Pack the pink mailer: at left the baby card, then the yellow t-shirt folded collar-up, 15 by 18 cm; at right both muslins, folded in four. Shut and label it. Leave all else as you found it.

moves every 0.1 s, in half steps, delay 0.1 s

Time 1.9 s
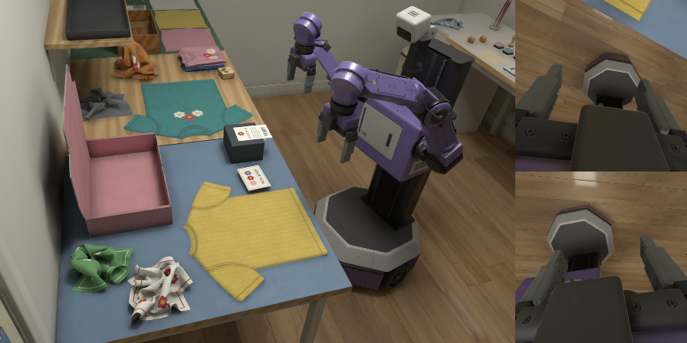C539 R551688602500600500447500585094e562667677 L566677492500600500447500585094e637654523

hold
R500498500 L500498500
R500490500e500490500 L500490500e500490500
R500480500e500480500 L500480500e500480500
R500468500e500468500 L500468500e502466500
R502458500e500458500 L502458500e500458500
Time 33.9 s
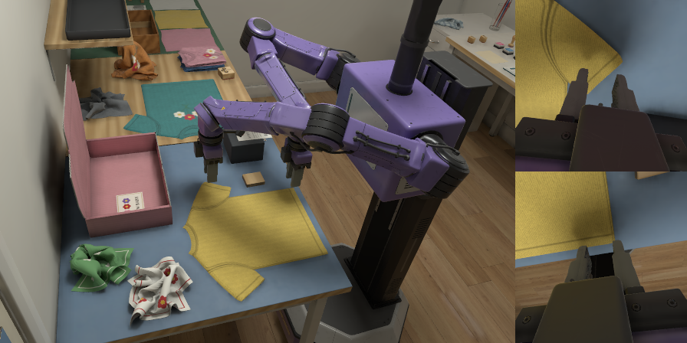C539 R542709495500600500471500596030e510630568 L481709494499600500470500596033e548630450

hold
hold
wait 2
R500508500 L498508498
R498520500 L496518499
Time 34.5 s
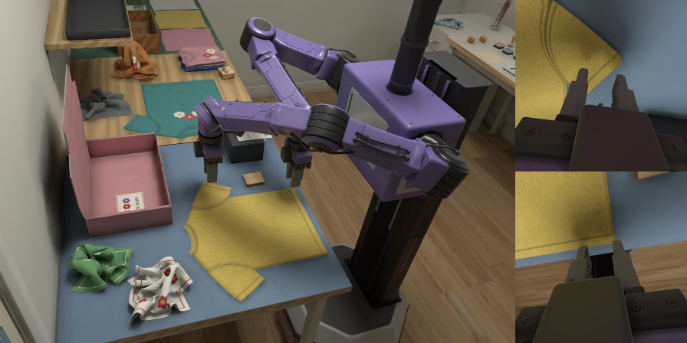C539 R542709494500600500471500596030e510630568 L481709494500600500471500596033e548630450

R496534503 L492532500e492530502
R496540501 L490542500e491540498
R496542501 L490544500e492542500
R498538500 L492540500
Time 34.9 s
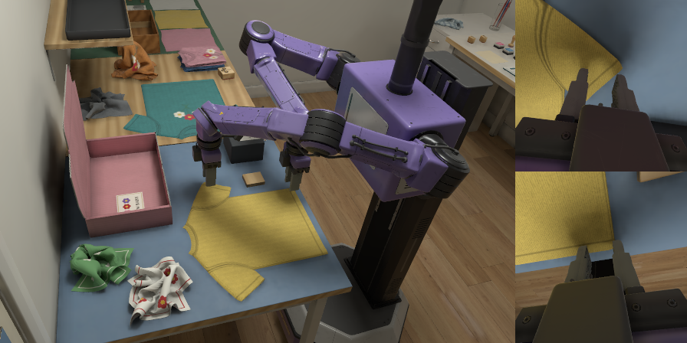C539 R542715495500600500471500596030e509634567 L479715494500600500470500596033e547637451

R498530500 L496530499
R500522502 L498522500
R500516500 L500514498
R500512500 L500512500
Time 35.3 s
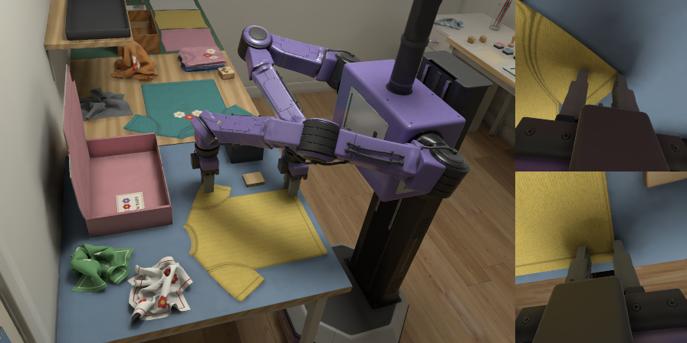C539 R542721495500600500471500596030e508636566 L478721494500600500471500596033e546640452

R500510500 L500510500
L500510500
R500510500
hold
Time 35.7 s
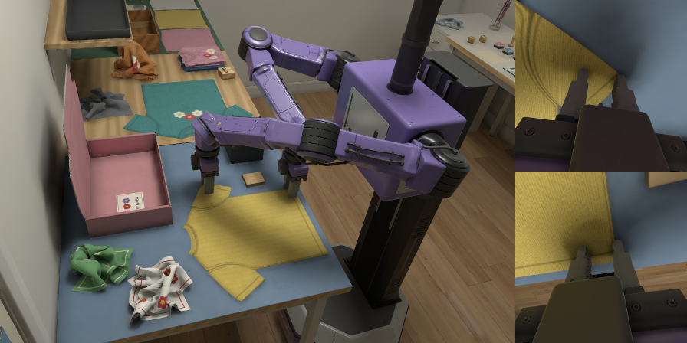C539 R542721495500600499471501596029e508636566 L479721494499600500470500596033e546640452

hold
R500508500 L500506500
R500506500502500500496 L500504500500500500496
R500504500 L502504498
R500504498502500500495 L501504496500500500495
R500504498 L501504494
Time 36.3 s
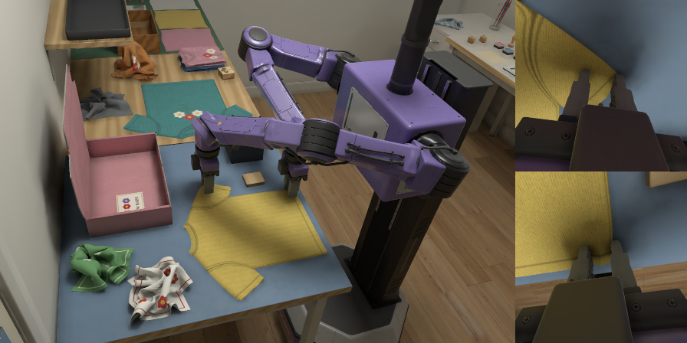C539 R542721494500600500471500596021e508636566 L479721494499600500470500596025e546640451

R500504498500500500497 L501504494500500498496
R501504496 L503504493
R501504496500500500496 L503504493500500500495
R501504496
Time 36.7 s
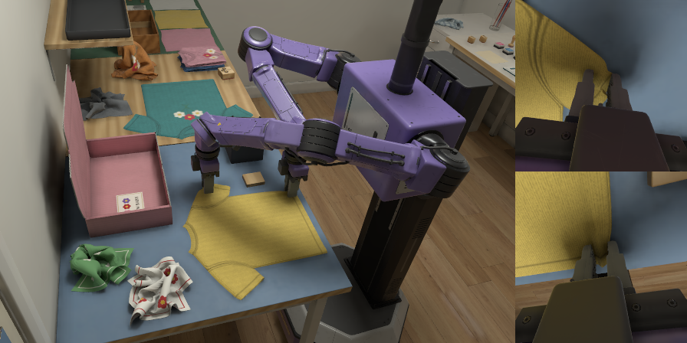C539 R542721494500600499471501596014e508636565 L479721493500600500470500595016e546639450

R501504496502500500496e498510492 L501504494500500500496
Re498510492 L501504494
R501504496500500500497 L501504494500500500497
R501504496 L501504494
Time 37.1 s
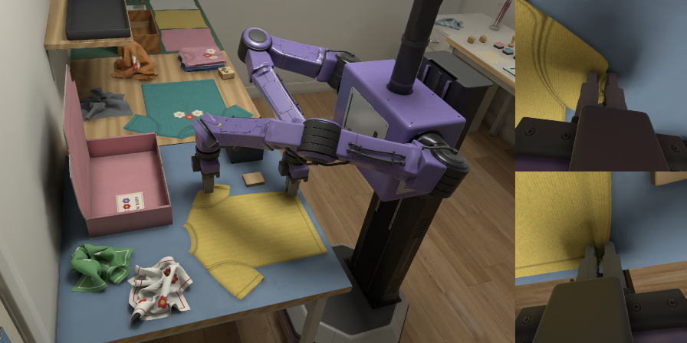C539 R542721493500600500471500596005e508637564 L479721492499600500470500595008e546639449

R501504496500500500497 L501504494500500500497
R501506494 L503504493
hold
R501504494 L503504493
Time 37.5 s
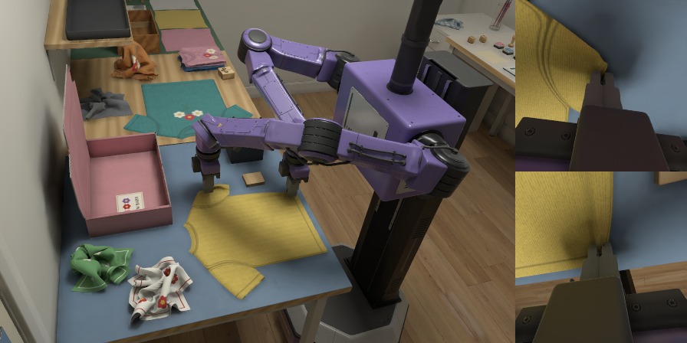C539 R542721493500600500471500596004e508637563 L479721492499600500470499595004e546638448

hold
hold
hold
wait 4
Re498512502
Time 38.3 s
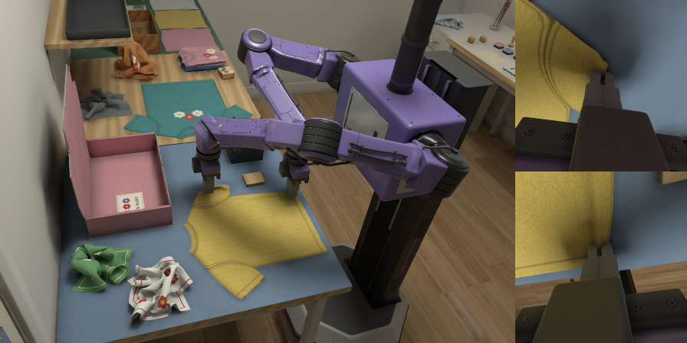C539 R542721492500600500471500596004e508637563 L480721491499600500470499595004e546637448

Re495538507
Re493560516
Re495572515
Re496564511 L500502498
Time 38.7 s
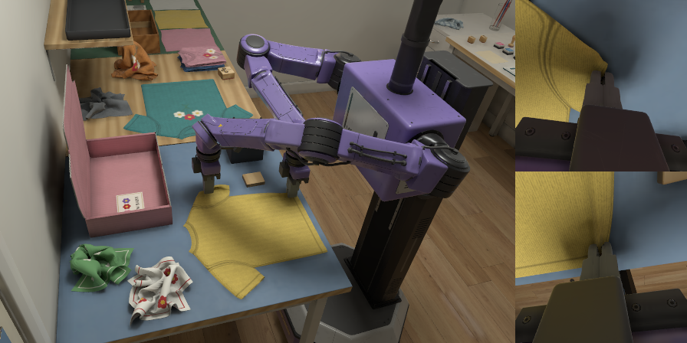C539 R543721492500600500471500596004e507645565 L480721491499600500470499595004e546637448

R500502498505500503500e497536496 L501494496502500500500
R500498498509500504500 L501482496506500501500
R500494498511500504500 L503472493511500504500
R501490496513500503500 L502464491513500505500
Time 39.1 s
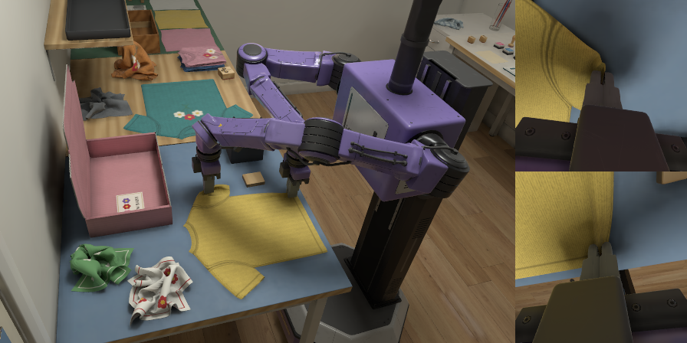C539 R542721492499600504471496596004e506648563 L480718490499600503470496595004e547635445

R503488495515500505500 L505460487515500505500
R503486495515500505500 L506458480517500505500
R503486493518500507500 L509458472517502505500e517470431
R502486491518500507500 L511458465517500505500
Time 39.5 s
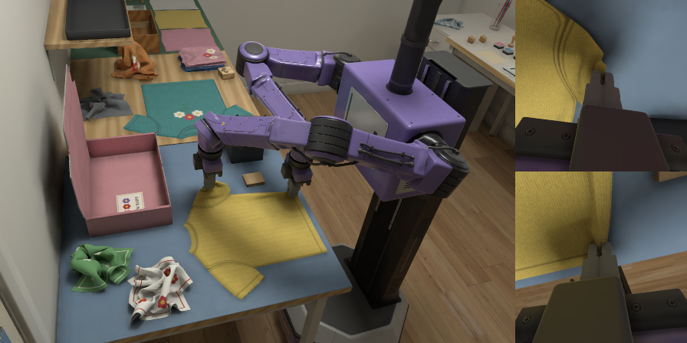C539 R543718491496599513471486595004e507643556 L481711487495599513471486595004e549628436

R503486487520500506500 L514460458519500504500
R503488485520500506500e511478445 L515462452520500506500
R505488485522500506500 L517466445522500506500
R505490483522500506500 L521472441522500506500
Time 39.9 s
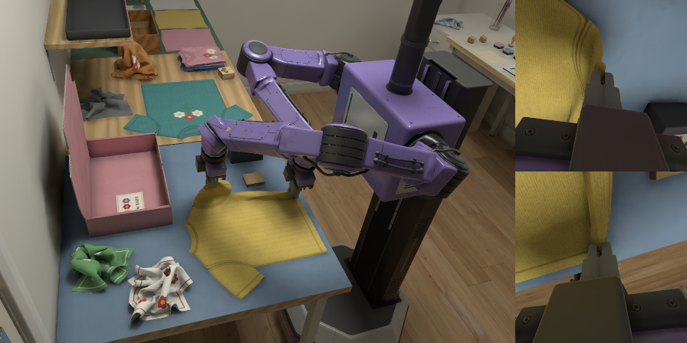C539 R543716489492596525472474592004e509639545 L483704479491596525472474592003e554624421

R507490482522500508500 L521478434522500506500
R506492480522500508500 L522486430522500506500
R506496480522500508500 L522494430522500506500e549520408
R506498480522500506500 L522500430522500506500
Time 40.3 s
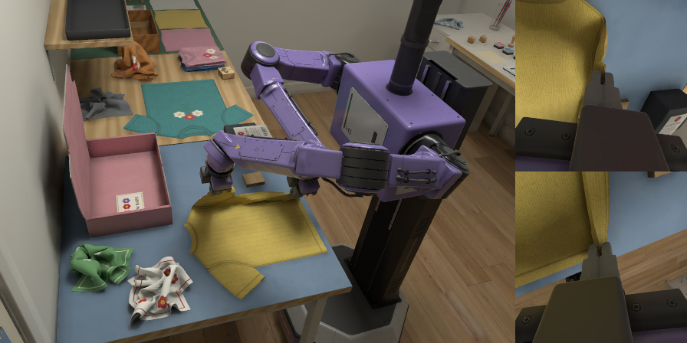C539 R544714485488592538473460588004e513634533 L487701467488592538473460588003e562624405

R507500482522500506500e529498441 L521508432522500506500
R507500482522500506500 L519514435522500506500
R505502485520500508500 L521522441520502506500
R503504487520500508500 L518526447520500506500
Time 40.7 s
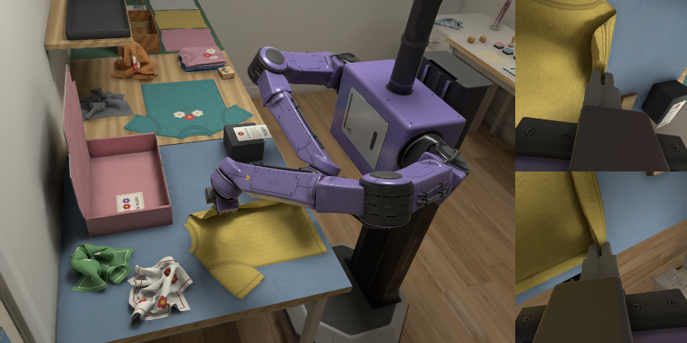C539 R545715482485585550475448581004e519633523 L491703455484585550475448582003e570631391

R504504489518500507500e530506455 L515530454520500506500
R504506489518500507500e526512460 L512532461520500506500
R504506491517500505500e525512464 L510534469517500505500
R503506493517500505500e529506463 L507536476515500505500
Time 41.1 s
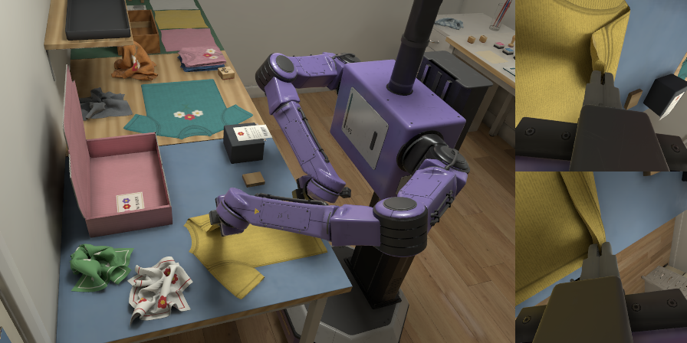C539 R546716480482578559477438575004e524635515 L493709448481578560477438575003e577639384

R501506496515500505500 L505534483515500505500
R502506498513500505500 L503532487515500505500
R502506498513498503500 L502528491513500503500
R502506500511500504500 L501524494511500504500
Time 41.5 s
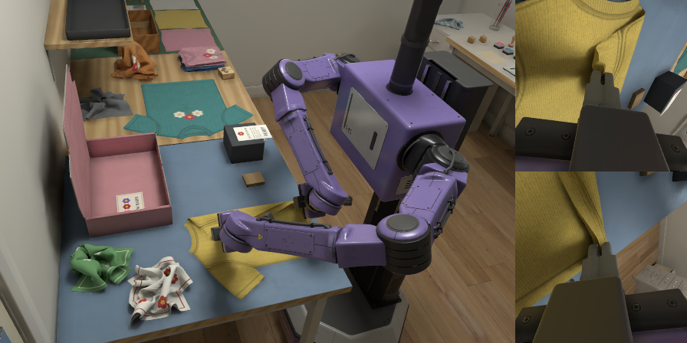C539 R546717479479572566479431569004e529635510 L494715445479572567479430569003e579646382

R500504500
R500502500502500502500 L500506500
hold
L500502502
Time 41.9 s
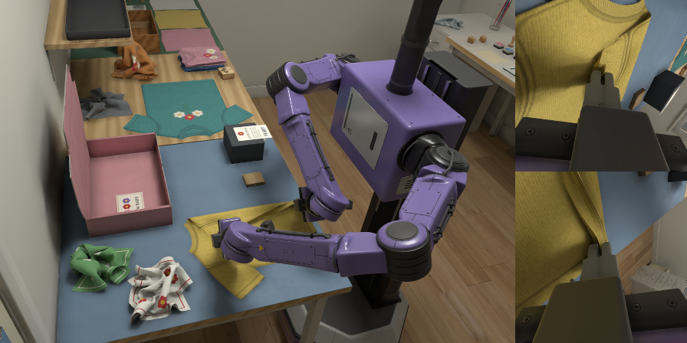C539 R546717479479570568480429567004e530635508 L494717444479570569480428567003e580648381

hold
hold
hold
R500498502502500500510 L500498502500500500505
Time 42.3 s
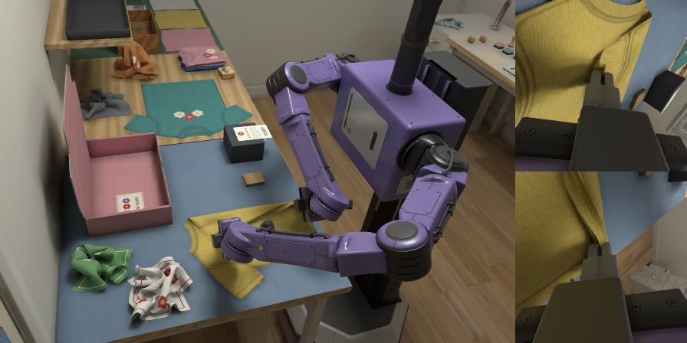C539 R546717479479570568480429567004e530635508 L494717444479570569480428567003e579648381

R498498502502500500507 L500496502500500500509
R498496502 L498496502
L498496502500500500506
R500496502500500500505 L498496502
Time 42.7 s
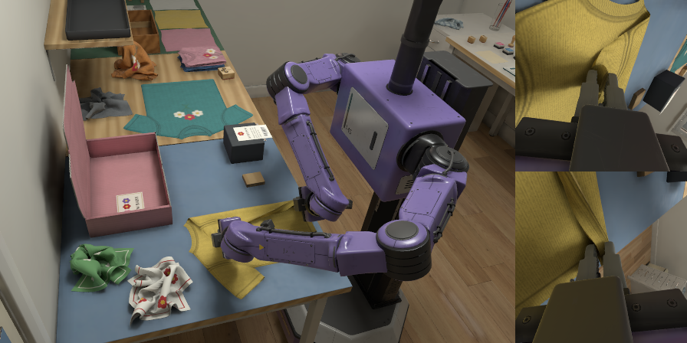C539 R546717479479569569480428566011e530635508 L494716445479570569480428567018e579648381

L500496502
R500498502 L500496502
hold
hold
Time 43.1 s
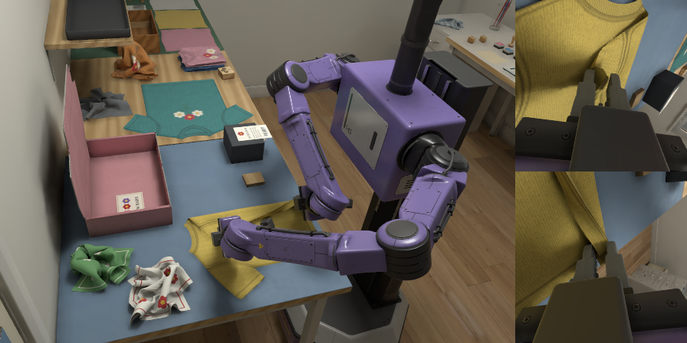C539 R546716480479569569480428566016e530635508 L494716445479570569480428567018e579648381

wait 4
R500500498493500497500 L502502498493500497500
R501502496485500495500e474506524 L501502496487500495500
R503504493474500493500 L503502493476500493500
R504506491467500490500 L504504489467500490500e479456519
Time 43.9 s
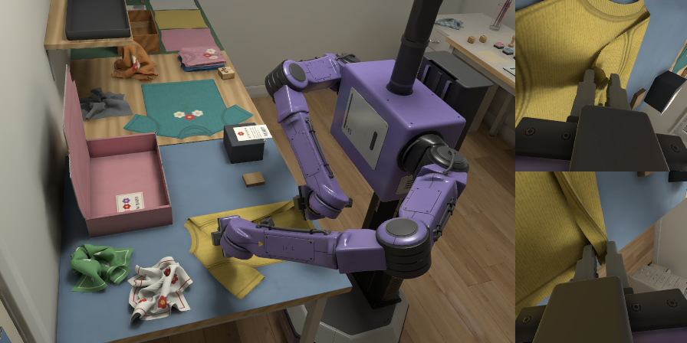C539 R546717479480573565478432570016e527635512 L494716444480573565478432570018e578645382

R505504485463500487500e448518556 L505504485461500488500e477450525
R507504482460500486500e449526559 L506506480458500486500
R506504480461500488500e456526556 L506504478461500488500
R506504478463500489500e463526550 L507504476463500489500
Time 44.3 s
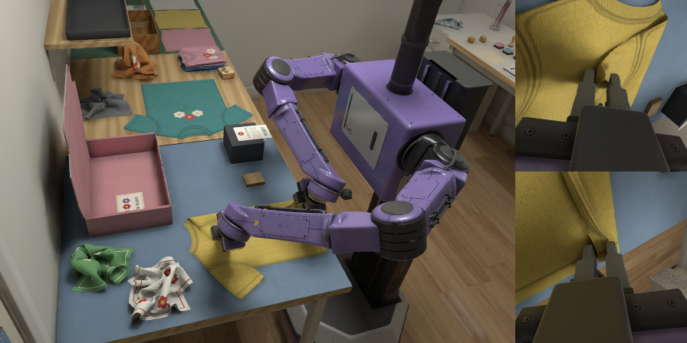C539 R547717476486588546474452584016e518639522 L495717442486588546474452584018e574636387

R507502474465500491500 L509502472465500491500
R510502471467500490500 L512502467467500490500
R512504469469500490500 L512502461469500490500
R512502467471500490503e485532526 L512500459469500490500
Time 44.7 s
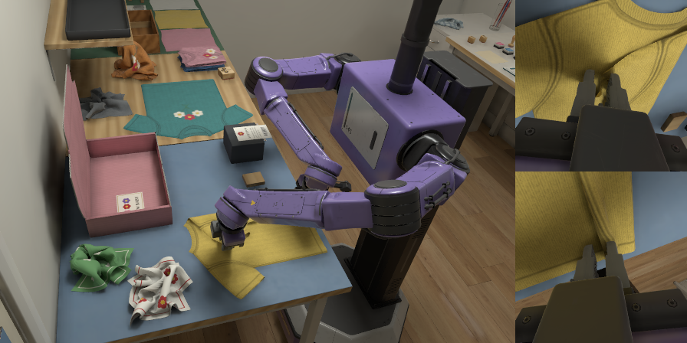C539 R549718472491596526472472592016e514643529 L496718436491596527472472592018e571628392

R513494463472500491500e488530521 L514492458471500490500
R512482459472500491504e488524523 L514482456472500491506
R515468454474500491500e494510511 L515468454474500491500
R516460450476500493503e498504502 L517460452476500493503e512468510
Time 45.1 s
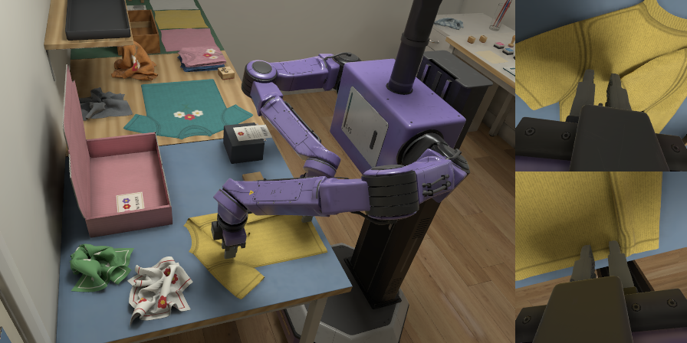C539 R551716465497600509471490595021e512648532 L499716429497600509471490595024e570623395

R518464447485500495500e509498482 L516464450485500495500e520476498
R519478443491500498503e517500464 L520480447491500498503e527492484
R519488435e526500448 L520490439e531500473
R522494428e533502440 L521496432500500498503e532504469
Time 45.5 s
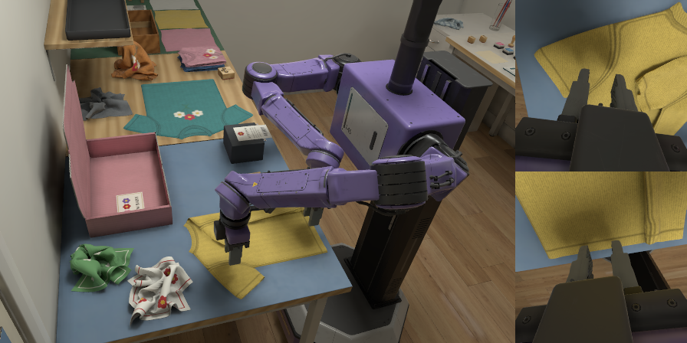C539 R554711455500600500471500596027e514647527 L502710420499600500471500596030e575620393

R522496430e537504439 L520498430e534506468
R521496434500500500503e537504443 L520498437e533506473
R518498447e532504455 L516498450e526506478
R515498462e523504471 L513500465498500500500
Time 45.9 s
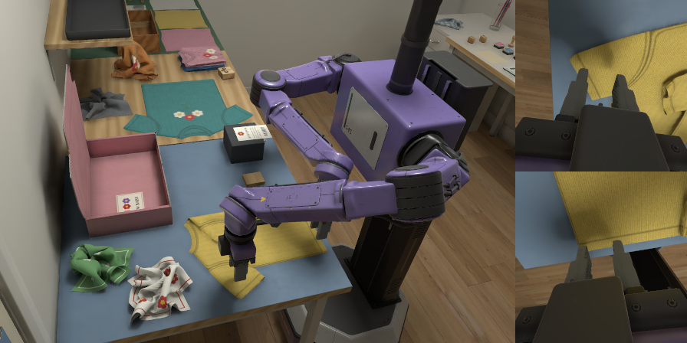C539 R557710443500600501471499596030e521648516 L505710408500600501471499596033e580621388

R508498478 L506500480
hold
hold
hold
